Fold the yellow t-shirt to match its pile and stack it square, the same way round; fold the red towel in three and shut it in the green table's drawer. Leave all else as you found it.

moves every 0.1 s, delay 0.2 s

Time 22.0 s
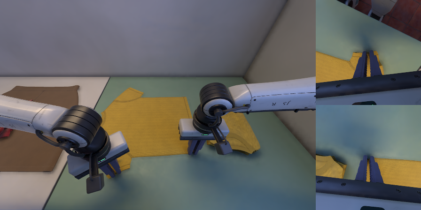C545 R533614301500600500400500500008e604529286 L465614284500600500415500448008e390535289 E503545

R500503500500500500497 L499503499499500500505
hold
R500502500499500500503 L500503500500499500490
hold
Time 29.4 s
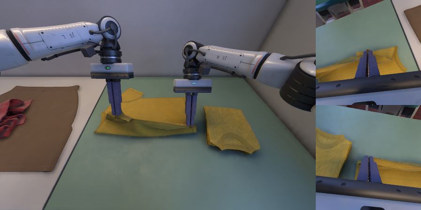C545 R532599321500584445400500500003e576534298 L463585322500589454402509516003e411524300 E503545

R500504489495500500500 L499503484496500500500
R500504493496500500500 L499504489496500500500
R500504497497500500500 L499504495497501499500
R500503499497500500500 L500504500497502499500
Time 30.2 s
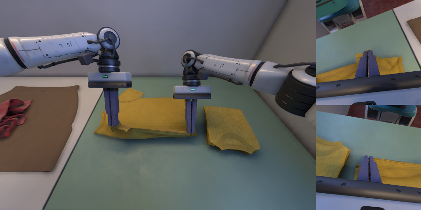C545 R532602315500577436400500500003e575538298 L462588313500583444402511517003e408527299 E503545

R500502506 L500504511498501499500
R500502506498500500500 L500504512498501499500
R500501506 L500503513498502499500
R500501506498499500500e481496502 L500503513499502499500
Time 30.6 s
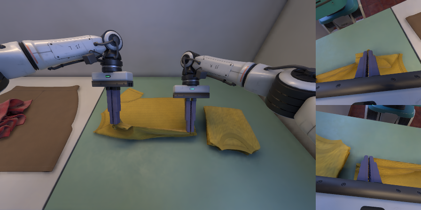C545 R532603317500575434400500501003e571540299 L462589317500581441403514519003e413529301 E503545

R501501507e479492502 L500503512499501499500
R500500506 L500502508
R500500502
hold
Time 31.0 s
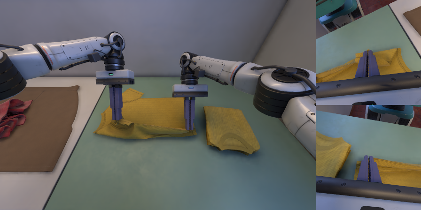C545 R532603320500573431400500500003e563539299 L462591323500579439403516520003e419531303 E503545

hold
hold
hold
hold
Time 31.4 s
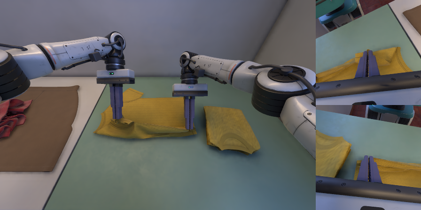C545 R532603320500573432400500500003e563539299 L462591323500579439403516520003e420532303 E503545

R500499498501501500500 L499497497501499501500
R500498497502501500500 L499495494503497502500
R500497496503500500500 L499494492504496502500
R500498495503500500500 L499494492504496502500
R500498495503500500500 L499495491504496502500
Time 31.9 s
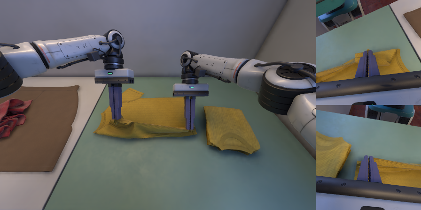C545 R532603319500574433400500500003e565537299 L462589322500581441403513518003e417530302 E503545

R500498495503500500500 L499495490504495502500
R500499495503500500500 L499495488504495503500
R500499494503500500500 L499496488505495503500
R500499493504500500500 L499497488505494503500e485490491
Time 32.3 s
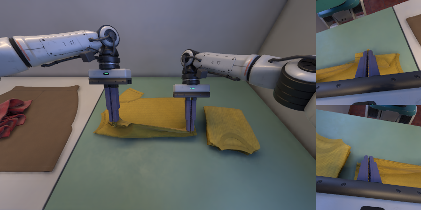C545 R532602317500578438400500500003e573533298 L462587317501585448401508511003e408526299 E503545

R500499493504501500500 L499498486505494504500
R500500493504501500500 L499498485505494504500
R500501492504500501500 L499500485505494503500
R500502490505500500500 L498503482505495502500
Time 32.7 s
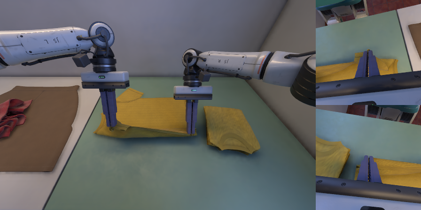C545 R532602314500581442400501501003e578530297 L462586311500589455400502504003e403523296 E503545

R500503489505500500500 L498505479505495502500
R500506488505500500500 L499508478504495502500
R500507488505500500500 L499510478503495502500
R501507490505500500500 L499510480504495502500
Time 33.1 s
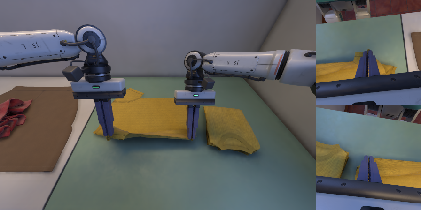C545 R532603309500586448400500501003e585528295 L461588303501593462400499496003e397522291 E503545

R501506492504500500500 L499509484504495502500e492497493
L499505492501498501500
R500501501499500500500 L499501501498501500500
R500499505496500500500 L499500509495503499500
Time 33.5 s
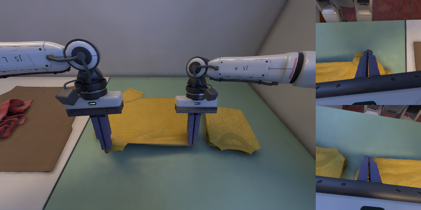C545 R532606305500589455400500501003e590526293 L460592295500595467401496489003e392522288 E503545

R500498507494499500500 L499499515494504498500
R499498509494500500500 L499499519494504498500
R499498510495500500500 L499499521494504499500
R499499510495500500500 L499499520494505499500
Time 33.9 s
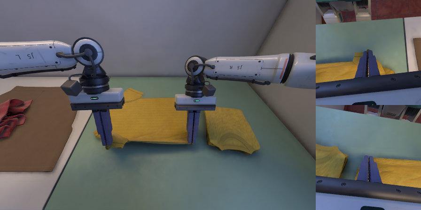C545 R532605308500586449400500501003e587528294 L460592300501592460400498494003e394523289 E503545

R499500509495500500500 L500499518495504498500
R499500508496500500500 L500501516495503498500
R500500507496500500500 L500502515495503499500
R500500507496499500500 L500502514495503499500
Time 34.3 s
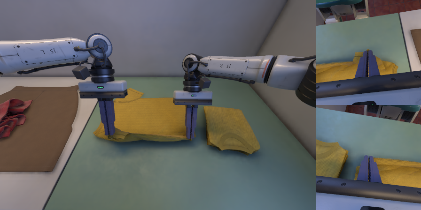C545 R531605312499581442400500501003e581531296 L460591308501588452400501500003e400525294 E503545

R499501506496499500500 L500503512496502499500
R499501505496500499500 L500504512496502499500
R500501505497500499500 L500504511496502499500
R500502505497500500500 L500504510496502499500
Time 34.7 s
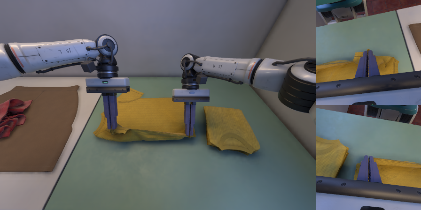C545 R531605315500578437400500501003e575535298 L460593314500584445400503504003e406528298 E503545

R500501504497500500500 L500504510497501499500
R500501504498500500500 L500505509497501500500
R500501503498500500500 L500504507497502500500
R500501502 L500502504
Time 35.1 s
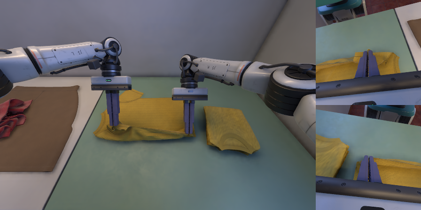C545 R531605317500574433400500501003e569538299 L460594319500580440400505506003e412531301 E503545

hold
hold
hold
hold
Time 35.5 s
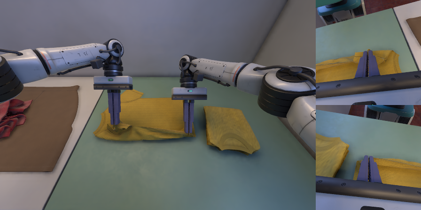C545 R531606317500573432400500501003e566539299 L460595320499579438400505508003e416533302 E503545

R500500500
R500500501 L500501502500500499500
R501500503 L500504506
R501500503 L501507509500501499500
R501501503 L501507509500502499500
R501500503 L501506508
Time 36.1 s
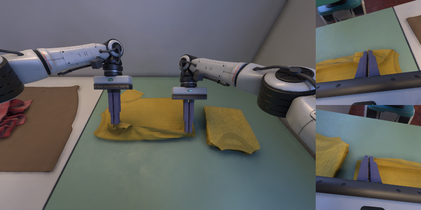C545 R531606318499574432400500501003e566539299 L460596321500579438400506508003e417533302 E503545

R501500503500499500500 L501505508501501499500
R500500503 L501504507
R500500502 L501503505500501499500
R501501502501500500510 L501503503500501499510
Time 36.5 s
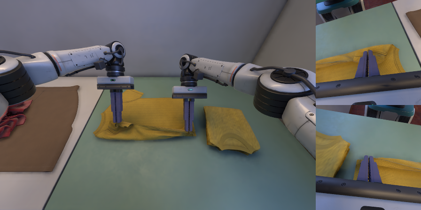C545 R531606320500574432400500501003e564540299 L461599325500579438401508510003e421535304 E503545

R500501501501500500509 L501502502500501499508
R500500501501500500521 L500502502500500500520
R500500501 L500502501500500500500
R500501501501500500526 L501501501500500500524
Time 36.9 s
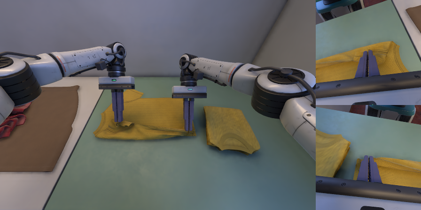C545 R531606320500574433400500500003e563540299 L461600327500579438401509511003e423536304 E503545

R500501501 L501501501
R500500501500500500513 L500501501500500500522
R500500501500500500500 L500501501
R500501502502500500500 L501500502502501500500
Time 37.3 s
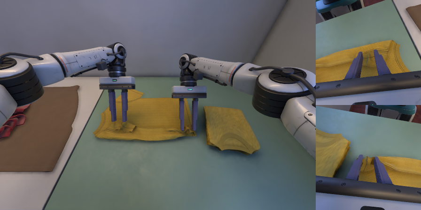C545 R531606321500575434400500500045e563540299 L461601327501579438401509511045e424537304 E503545

R500500504504500500500 L501500504504501499500
R500499507506500500500 L501499508506501499500
R500499509507500500500 L501499511507502499500e499491500
R500499510506500500500 L501499514507502499500
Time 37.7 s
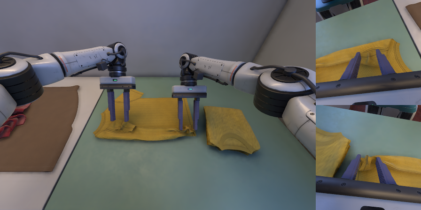C545 R531606322500577436400500500048e564539299 L461601328500580441401509512048e423536304 E503545

R500499512506500500500 L501500515507502499500
R500499513506500500500 L501500516507502499500
R500498512506500500500 L501499515507502498500
R500498512507500501500e504488499 L502498514508502498500
